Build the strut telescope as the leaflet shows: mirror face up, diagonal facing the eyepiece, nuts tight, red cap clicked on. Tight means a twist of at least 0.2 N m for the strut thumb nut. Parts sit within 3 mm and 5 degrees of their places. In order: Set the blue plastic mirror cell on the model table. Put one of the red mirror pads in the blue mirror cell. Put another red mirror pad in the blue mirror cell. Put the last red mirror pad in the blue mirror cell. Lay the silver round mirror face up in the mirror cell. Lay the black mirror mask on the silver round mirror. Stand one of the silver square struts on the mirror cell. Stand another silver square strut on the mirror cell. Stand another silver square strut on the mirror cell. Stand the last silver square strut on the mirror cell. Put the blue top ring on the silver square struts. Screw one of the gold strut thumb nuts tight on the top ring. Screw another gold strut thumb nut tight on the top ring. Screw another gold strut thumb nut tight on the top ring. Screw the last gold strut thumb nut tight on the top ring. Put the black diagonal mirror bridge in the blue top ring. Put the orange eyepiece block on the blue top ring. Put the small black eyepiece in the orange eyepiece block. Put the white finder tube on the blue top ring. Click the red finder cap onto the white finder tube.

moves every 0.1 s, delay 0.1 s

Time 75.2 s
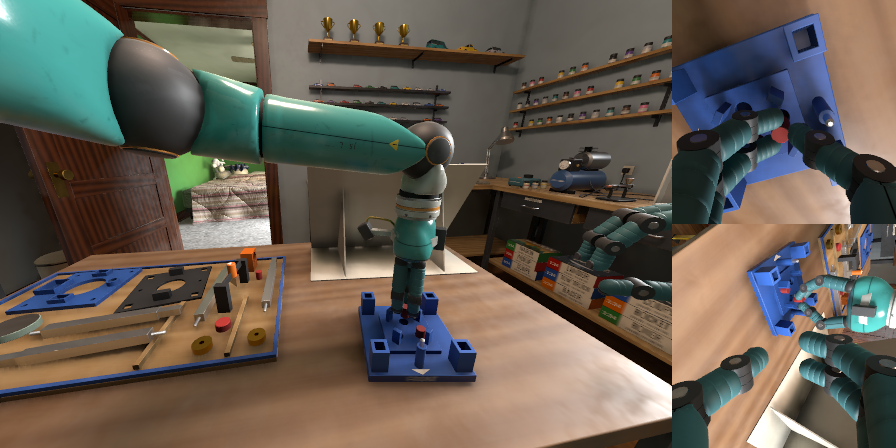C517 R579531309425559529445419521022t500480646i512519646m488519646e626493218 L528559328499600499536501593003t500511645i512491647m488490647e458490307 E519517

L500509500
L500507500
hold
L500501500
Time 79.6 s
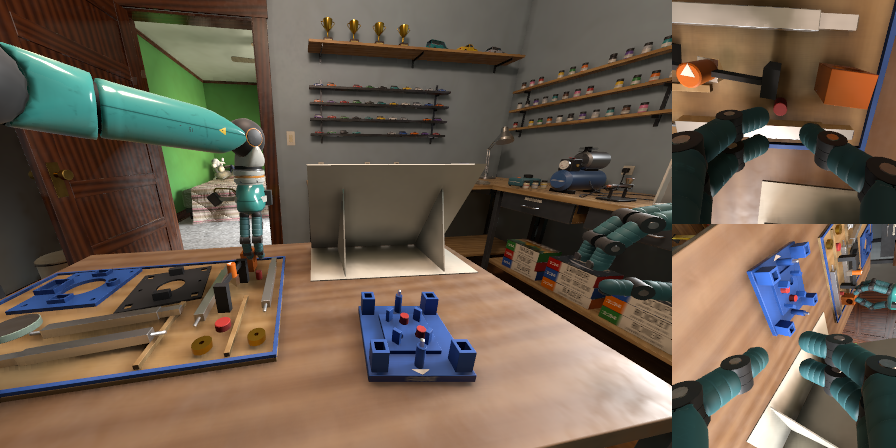C517 R579531309425559529445419521022t500480646i512519646m488519646e626493218 L455552367499600499482501598022t500520645i512481647m488481647e413483306 E519517

L500522500500503500500
L500518500
L500517499
L500515500
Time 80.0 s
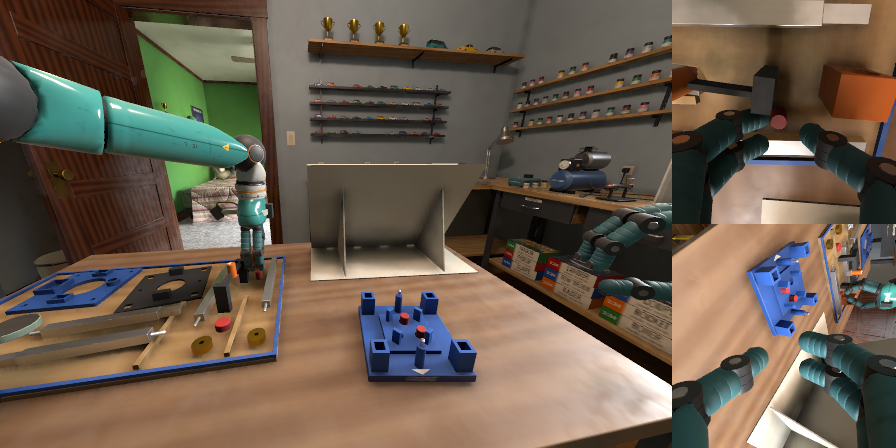C517 R579531309425559529445419521022t500480646i512519646m488519646e626493218 L455561366499600498485501599022t500520645i512481647m488481647e415487306 E519517

L500510500
hold
hold
Lt500496500i500505500m500505500
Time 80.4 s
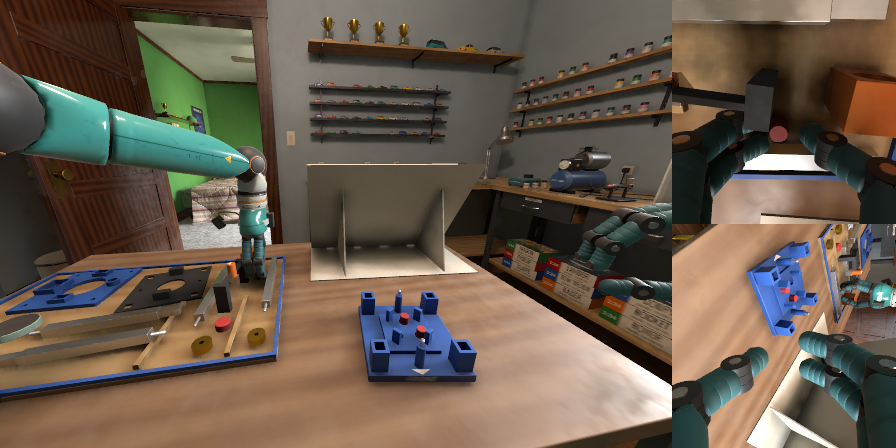C517 R579531309425559529445419521022t500480646i512519646m488519646e626493218 L455565366499600499485501599022t500520645i512481647m488481647e416489306 E519517

Lt500495500i500506500
Lt500495500i500506500m500506500
Lt500495500i500506500m500506500
Lt500495500i500506500m500506500
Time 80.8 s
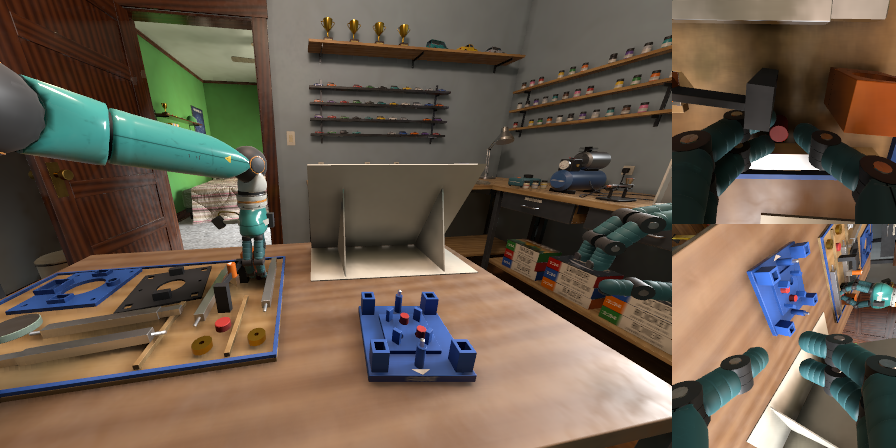C517 R579531309425559529445419521022t500480646i512519646m488519646e626493218 L455565366499600499485501599012t500515645i512487647m488486647e416489306 E519517

Lt500495500i500506500m500506500
Lt500497500i500506499m500506499
Lt500498499i500503499m500502499
Lt500494497i500504497m500504497
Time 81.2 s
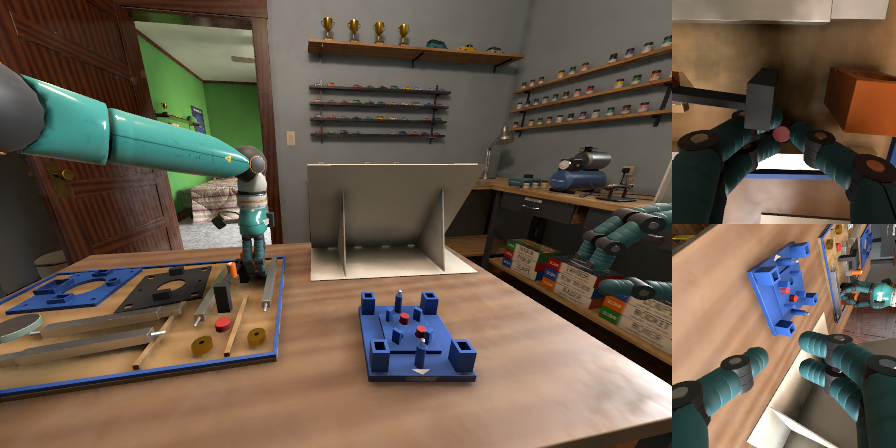C517 R579531309425559529445419521022t500480646i512519646m488519646e626493218 L455565366500600499485501599005t500513646i512491648m488491647e416489306 E519517

Lm500503498
Lt500493498i500505498m500504499
Lt500494498m500504499
hold
